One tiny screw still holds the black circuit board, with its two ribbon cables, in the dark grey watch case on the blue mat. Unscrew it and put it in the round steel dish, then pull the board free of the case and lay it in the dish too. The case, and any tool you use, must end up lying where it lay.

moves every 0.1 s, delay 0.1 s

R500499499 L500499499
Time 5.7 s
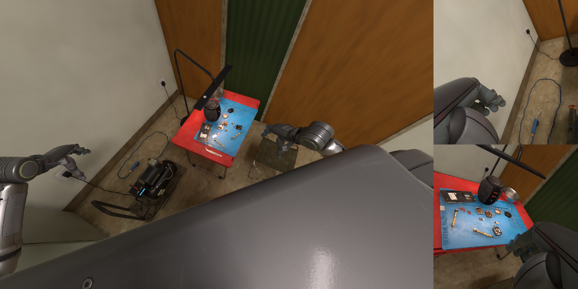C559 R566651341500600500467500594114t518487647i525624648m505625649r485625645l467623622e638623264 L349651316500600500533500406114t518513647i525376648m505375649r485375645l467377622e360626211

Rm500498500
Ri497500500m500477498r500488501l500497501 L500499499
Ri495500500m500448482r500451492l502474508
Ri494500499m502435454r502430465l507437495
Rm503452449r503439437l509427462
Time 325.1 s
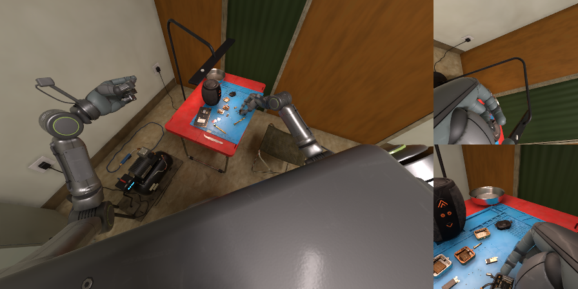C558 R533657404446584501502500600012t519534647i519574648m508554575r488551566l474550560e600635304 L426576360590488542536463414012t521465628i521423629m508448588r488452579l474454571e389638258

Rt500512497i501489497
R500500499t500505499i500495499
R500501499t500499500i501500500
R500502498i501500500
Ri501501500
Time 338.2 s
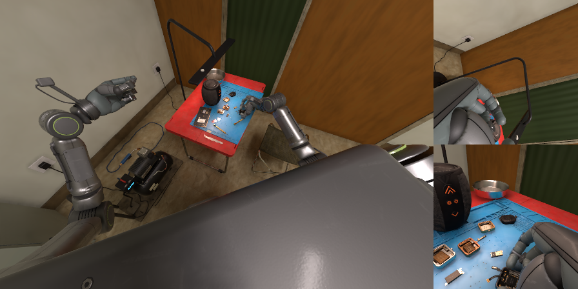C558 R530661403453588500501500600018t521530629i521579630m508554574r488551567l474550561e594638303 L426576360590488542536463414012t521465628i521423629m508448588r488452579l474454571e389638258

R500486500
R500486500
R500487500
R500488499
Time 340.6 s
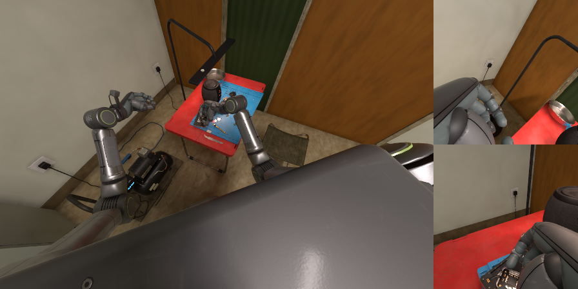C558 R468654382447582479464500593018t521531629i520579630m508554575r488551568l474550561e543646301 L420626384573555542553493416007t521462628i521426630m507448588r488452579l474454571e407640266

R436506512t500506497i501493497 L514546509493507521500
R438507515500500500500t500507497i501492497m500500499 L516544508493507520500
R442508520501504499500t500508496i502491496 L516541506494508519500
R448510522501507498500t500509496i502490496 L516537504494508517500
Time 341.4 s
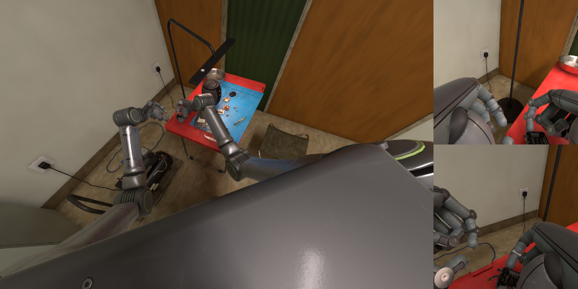C558 R438659392448584482468501595018t521531628i521579630m508554574r488551567l474550561e520638307 L427650387554580525542500409007t521462628i521426630m507448588r488452579l475454571e420639271

hold
Rt500506497i501493497
Rt500504498i501495498
hold
Ri500495498m500500501
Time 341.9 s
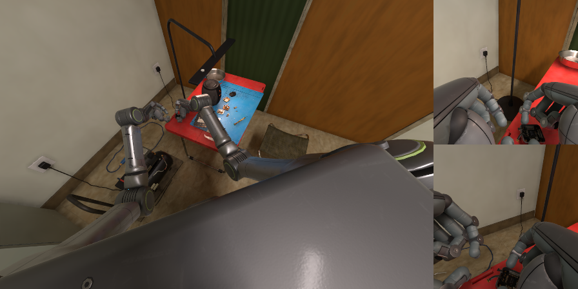C558 R436660393448584484471500596018t521531628i521579630m508554574r488551567l474550561e517637307 L428651387552582524542500409007t521462628i521426630m507448588r488452579l475454571e421639271

hold
hold
R501499500
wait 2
R501499500
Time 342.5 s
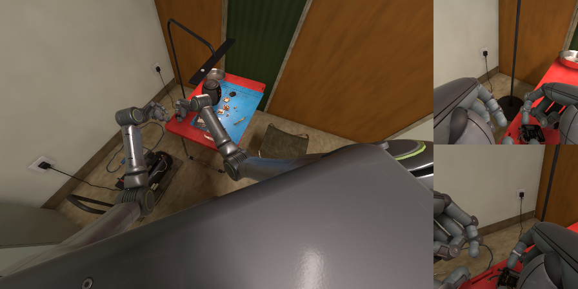C558 R437660394448584484471500596018t521531628i520579630m508554575r488551567l474550561e518637307 L428651387552582524542500409007t521462628i521426630m507448588r488452579l475454571e421639271

R501500500
R501501500
hold
R500502499
hold
R500502499
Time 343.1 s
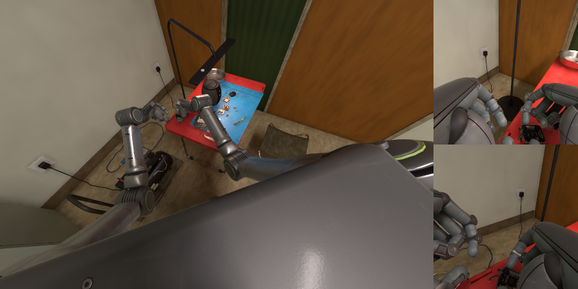C558 R437661394448584484471500596018t521531628i520579630m508554575r488551567l474550561e518637307 L428651387552582524542500409007t521462628i521426630m507448588r488452579l475454571e421639271

hold
R500502500
hold
R500502500
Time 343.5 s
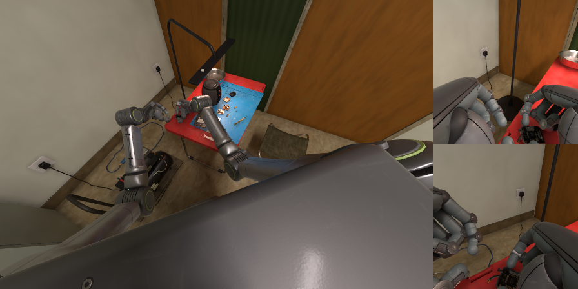C558 R437662394448584484471500596018t521531628i520579630m508554575r488551567l474550561e518637307 L428651387552582524542500409007t521462628i521426630m507448588r488452579l475454571e421639271

hold
R501501499
R501501499
R501502499
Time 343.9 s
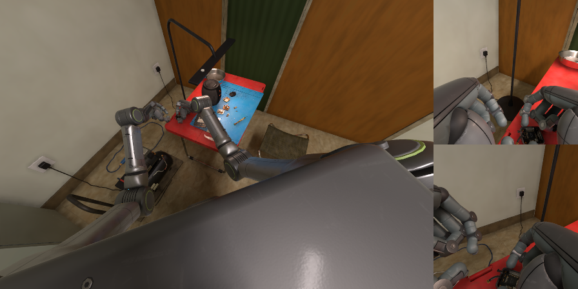C558 R437662394448584484471500596018t521531628i520579630m508554575r488551567l474550561e518637307 L428651387552582524542500409007t521462628i521426630m507448588r488452579l475454571e421639271

hold
R500503499i501494498
R500503499t499506498i501493498
R500499500t499507497i501492497
Rm500500499
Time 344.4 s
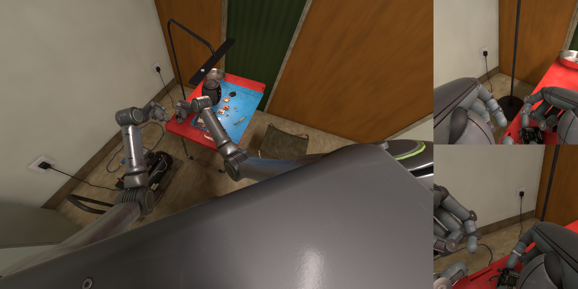C558 R437663394448584484471500596018t521531628i520579630m508554575r488551567l474550561e518637307 L428651387552582524542500409007t521462628i521426630m507448588r488452579l475454571e421639271

hold
Rt500508497
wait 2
R501499499t500507497 L501500500
Rt500504498i501495498 L504505502
R501500499 L508512504
Rm500500501 L512518506
R500501499 L514521506
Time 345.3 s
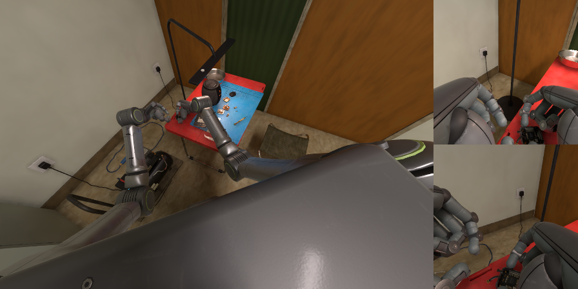C558 R437663394448584484471500596018t521531628i520579630m508554574r488551567l474550561e518637307 L429652387552582524542500409007t521462628i521426630m507448588r488452579l475454571e422639271

L512520505
Ri501494498 L509517503
Rt499506498i501493498 L506511502
Rt499507497i501492497
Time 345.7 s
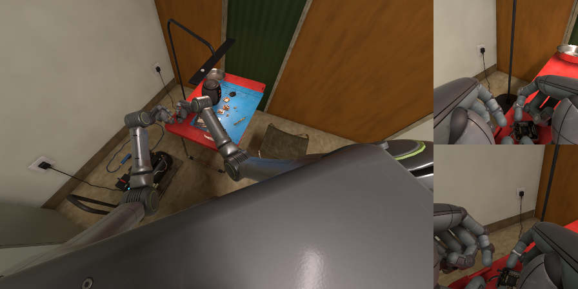C558 R437663394448584484471500596018t521531628i521579629m508554575r488551567l474550561e518637307 L432659389553582523541499409007t521462628i521426630m507448588r488452579l474454571e426640271

Ri501491497m500500499 L501501500
Rt500509497
Ri502490496
hold
Rt500511495i502488495m500500501
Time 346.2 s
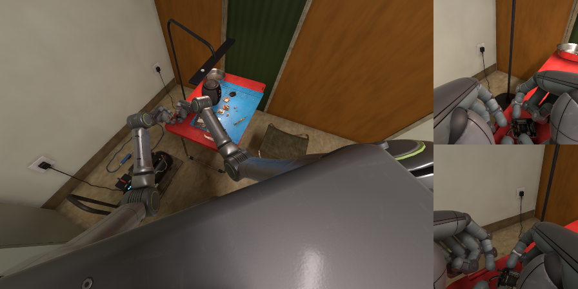C558 R437663394448584484471500596018t521531628i521579630m508554574r488551567l474550561e518637307 L433660390552582524542500409007t521462628i521426630m507448588r488452579l475454571e426640271

Rt501518492i503482492
Rt501520492i503480491
Rt501520491
Rm500500499
Rt501521491
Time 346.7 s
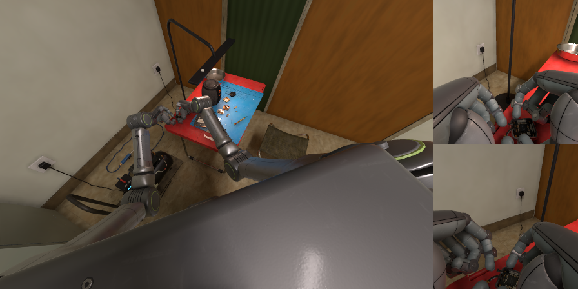C558 R437663394448584484471500596018t521531629i520579630m508554575r488551567l474550561e518637307 L433660389552582524542500409007t521462628i521426630m507448588r488452579l475454571e426640271

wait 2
L500500500
L500502500
L500504500
L500505500
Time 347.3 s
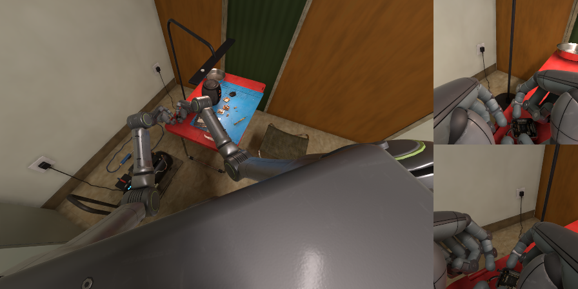C558 R437663394448584484471499596018t521531629i520579630m508554574r488551567l474550561e518637307 L433661390552582524542500409007t521462628i521426630m507448588r488452579l475454571e426640271

L500505499
L500504499
L500503499
hold
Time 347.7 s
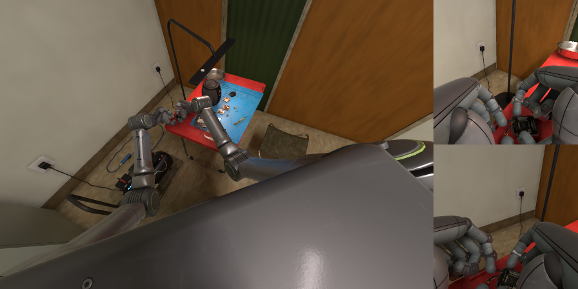C558 R437663394448584484471499596018t521531629i520579630m508554574r488551567l474550561e518637307 L433663390552582524542500409007t521462628i521426630m507448588r488452579l475454571e426640271

L501502500
hold
hold
hold
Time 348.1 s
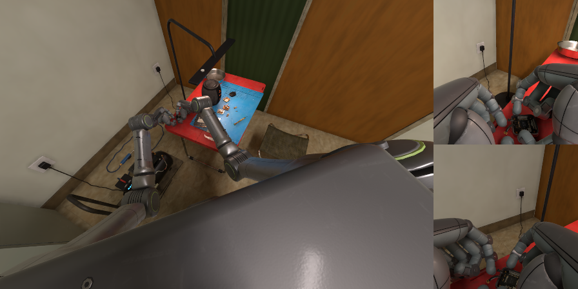C558 R437663394448584484471499596018t521531629i520579630m508554574r488551567l474550561e518637307 L433663390552582524542500409007t521462628i521426630m507448588r488452579l474454571e427640270

hold
Lt500497500i500504500
Lt500495500i500505500
Li501505500
Lt500497500i501506500
Lt500497500i501506500
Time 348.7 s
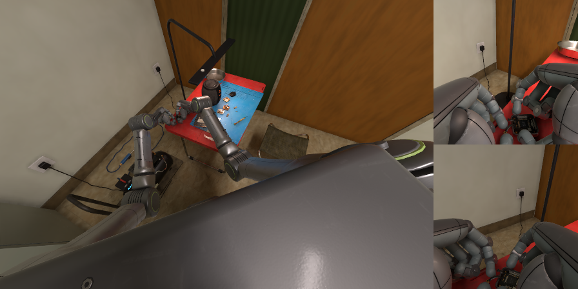C558 R437663394448584484471499596018t521531629i520579630m508554574r488551567l474550561e518637307 L433663390552582524542500409000t521458628i522431630m507448588r488452579l475454571e427640270

Li500506500
Lt500501499i500501499
Lt501497497i501504496m500500498r500500498l500500499
Lt501492495i502508494m501500496r500500496l501500497
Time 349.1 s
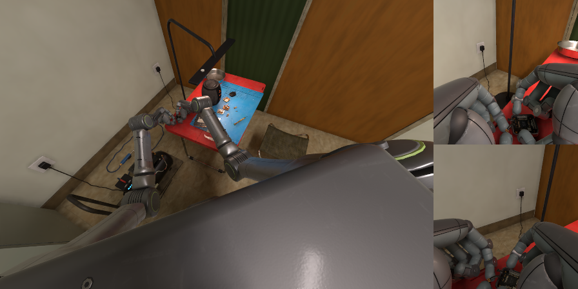C558 R437663394448584484471499596018t521531629i520579630m508554574r488551567l474550561e518637307 L433663390552582524542500409000t521457627i523436629m507448588r488452579l474454571e427640270

Lt502484493i503515492
Lt501487494i502512494m500500496r500500496l501499497
Lt499501502i499498503m500500504r500500503l500500502
Lt500498502i500499503
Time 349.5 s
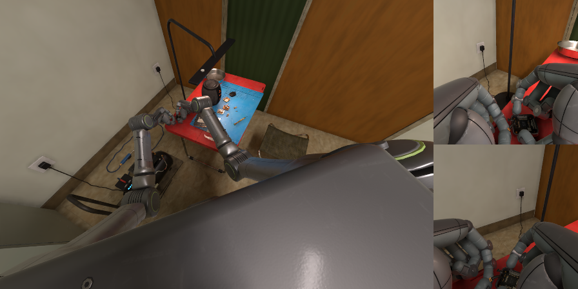C558 R437663394448584484471499596018t521531629i520579630m508554574r488551567l474550561e518637307 L433663390552582524542500409000t521453626i523440628m508449584r488452575l475453568e427640270

hold
Lt500499500i500501500
Lt501492495i501508495m500500497r500499498l500500498
Lt502487492i502513491m500500496r500500496l501500497
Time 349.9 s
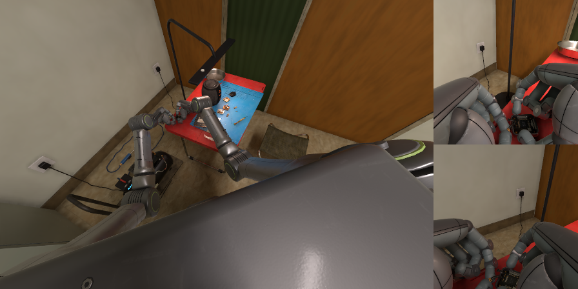C558 R437663394448584484471499596018t521531629i520579630m508554574r488551567l474550561e518637307 L433663390552582524542500409000t520453629i523438630m508449589r488452578l475454571e427640271

Lt502486492i503513492l501499497
Lt502492496i502507496m500500496r500500497l501499497
Lt501497498i500502499m500500496r500500497l501499497
Lt501500499i500499500m500500496r500500497
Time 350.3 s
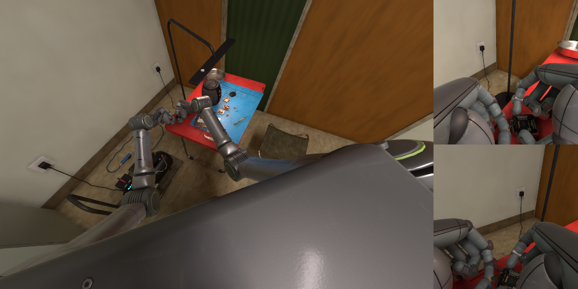C558 R437663394448584484471499596018t521531629i520579630m508554574r488551567l474550561e518637307 L433663390552582524542500409000t521452628i525440629m508448583r489452574l475453566e427640271

Lt500500499m500500496r500500497l500500497
Lm500499497r499499498l500499498
Lm500499499r499498499l500499499
Lm500500501l500500501
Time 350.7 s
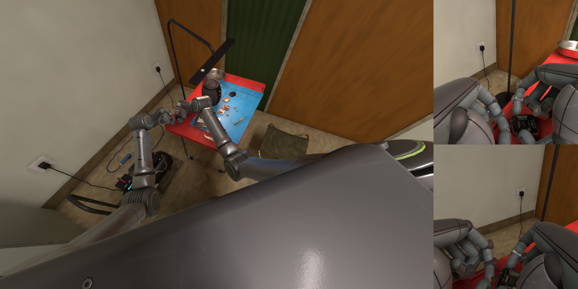C558 R437663394448584484471499596018t521531629i520579630m508554574r488551567l474550561e518637307 L433663390552582524542500409000t520453627i523438629m508448580r488451571l475452564e427640270

Lr500499501
hold
L497497498i500501499m500500501
L491492496
L487485495500499499500
L487478494501498498500
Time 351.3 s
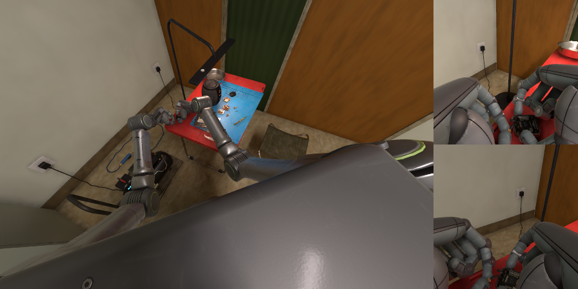C558 R437663394448584484471499596018t521531629i520579630m508554574r488551567l474550561e518637307 L432662389552582524542500409000t520453627i523438629m508448581r488451572l474452565e426640270

L491474495502497497500t500498499i500502499m500499499r500500499l500500499
L495476496502496496500i500502500m500500499
L497482497502496496500m499500500l501500500
L499489498m500500501r500500501l501500501
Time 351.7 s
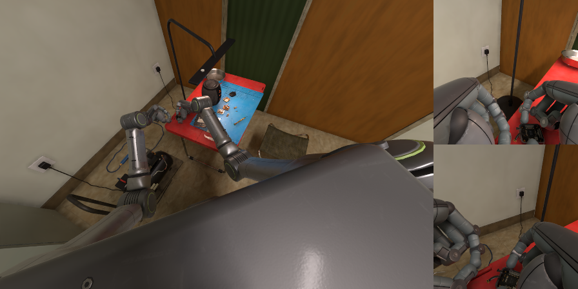C558 R437663394448584484471499596018t521531629i520579630m508554574r488551567l474550561e518637307 L429655388554580527545500411000t520453627i523438629m508448580r488451571l474452564e423640270

Lm500500501
L500497499
Rt500521490
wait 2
Lt501500501i500499502
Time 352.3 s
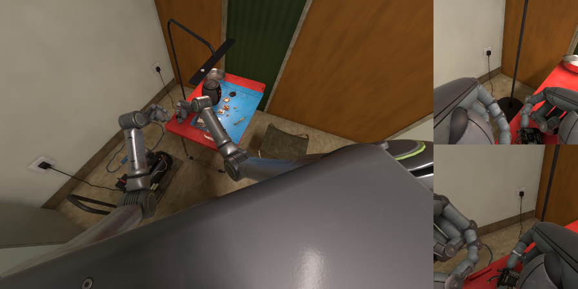C558 R437663394448584484471499596018t521531629i520579630m508554574r488551567l474550561e518637307 L428653388555578528546500411000t520453627i523438630m508448581r488451572l475452565e423641269

Lt501510511i497487513m500500502
Lt497529520i495462521m500500503r500501502l500500501
Lt499548519i496445515m500502505r500500502l500500502
Lt496547510i498451504m500500506r499499504l500501505
Lt500532501i500473497r499499504
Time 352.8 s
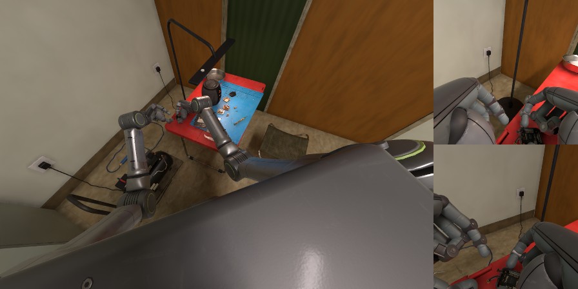C558 R437663394448584485471499596018t521531629i520579630m508554574r488551567l474550561e518637307 L428653388555578528546500411036t519479647i518403651m508448584r488451573l474452566e423641269

Lt499515498r500500502l501501503
Lr500501502
Lt500503499l501500501
Lt500498501i500503501r500501502l500500501
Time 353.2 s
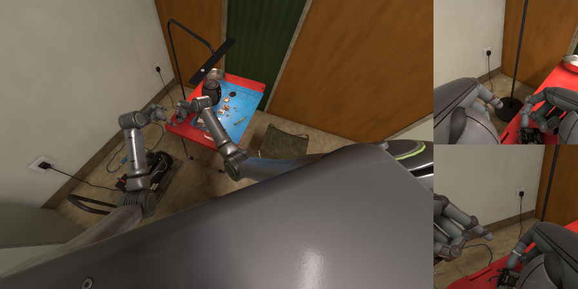C558 R437663394448584485471499596018t521531629i520579630m508554574r488551567l474550561e518637307 L428653388555578528546500411082t518511647i518376648m508448588r488451577l475454570e423641269

L501500500t500493501i500509502
Lt500489501i500512501
L502501500t500489500i500512500
L502501500t500492500i500510500
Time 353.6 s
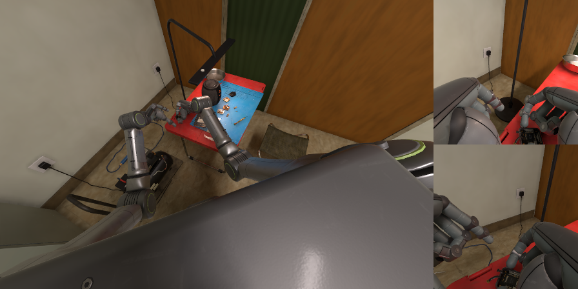C558 R437663394448584485471499596018t521531629i520579630m508554574r488551567l474550561e518637307 L429654388555578528546500411070t518505648i518387649m508448588r488452579l474454571e423641269

L502502500i500510500
Lt500498498i500511500
L501502500t500495500i500511500
L501501500t500492500i500511500
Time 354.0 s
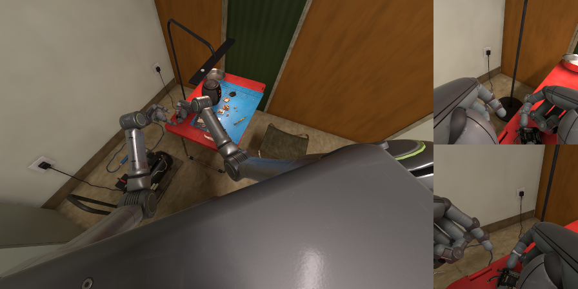C558 R437663394448584485471499596018t521531629i520579630m508554574r488551567l474550561e518637307 L429654388555578528546500411056t518498648i518400649m508448588r488452579l474454571e424641269

L502501500t500490500i500511500
L502501500t500489500i500511500
L502501500t500489500i500511500
L501501500t500489500i500511500
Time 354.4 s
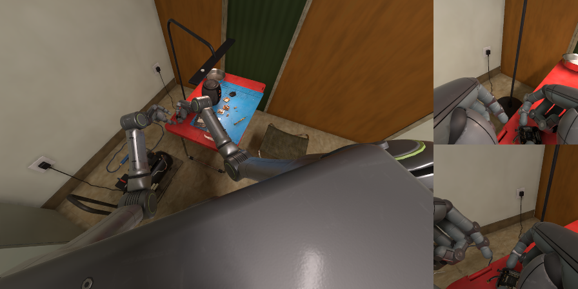C558 R437663394448584485471499596018t521531629i520579630m508554574r488551567l474550561e518637307 L429655388555578528546500411040t518488648i518411649m508448588r488452579l474454571e424641269

L501501500t500489500i500511500
L501501500t500489500i500505500
Lt500489500i500504500
L502501500t500489500
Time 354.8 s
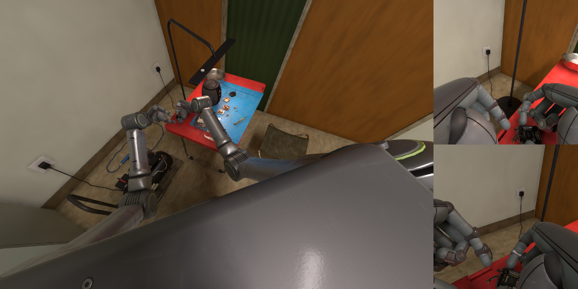C558 R437663394448584485471499596018t521531629i520579630m508554574r488551567l474550561e518637307 L430656388555578528546500411019t518473648i518424649m508448588r488452579l474454571e424641269

Lt500498499i501505499r500500499
Lt501490497i502513496m500500497r500500497l501500497
L501500500t500499500i499500500m499500500r500501500l501500500
Lt500497500i500501500
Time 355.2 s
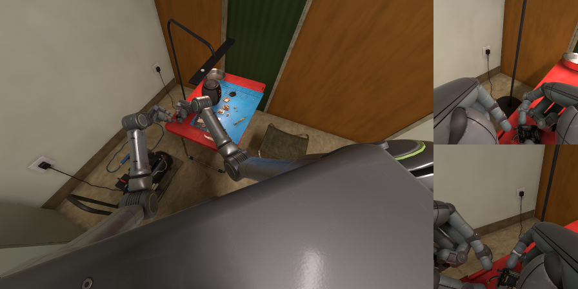C558 R437663394448584485471499596018t521531629i520579630m508554574r488551567l474550561e518637307 L430656388555578528546500411009t518466647i519429648m508448588r488452578l475454571e425641269

Lt500491498i501507498m500500499r500500499l500500499
Lt499500501i499496501m500500501r500500501l500500501
hold
Ll500500501
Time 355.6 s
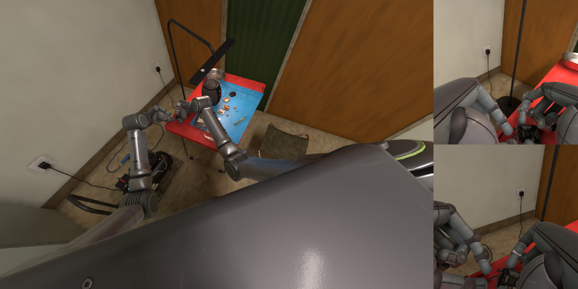C558 R437663394448584485471499596018t521531629i520579630m508554574r488551567l474550561e518637307 L430656388555578528546500411002t518460647i519432648m507448587r488453578l475454570e425641269

hold
L501500500i500499500
L501502500
L502504500
L502505500
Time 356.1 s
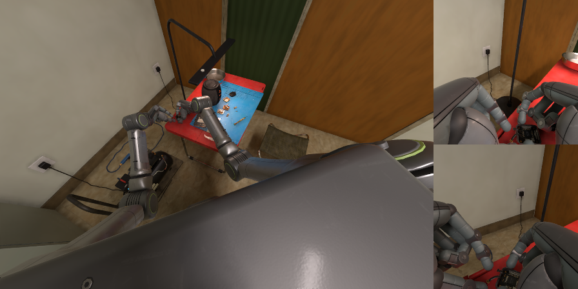C558 R437663394448584485471499596018t521531629i520579630m508554574r488551567l474550561e518637307 L430657388555578528546500411009t517464648i518426649m507448589r488453579l474454571e425641269

L502505500
L502504500
L501503500
L501502500
